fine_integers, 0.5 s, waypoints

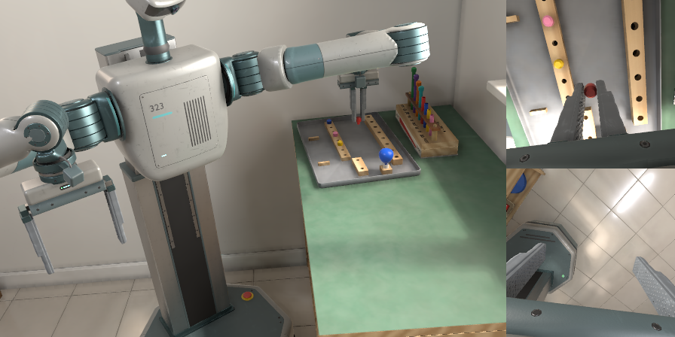R 413 -344 288, 0 0 -100, 0 -100 0, 128. L 51 664 130, 0 0 -100, 49 87 -1, 18. Base. Camera 1252 -414 833, -78 42 -48, 52 84 -12
41251,-34379,28769,31401,-10,-29,12800,5060,66365,13016,-7976,-30358,79,1760,0,0,0

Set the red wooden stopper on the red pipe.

41262,-34357,28778,31405,-11,-30,12800,11259,85439,21660,-8724,-30198,23,0,-15,9,-4
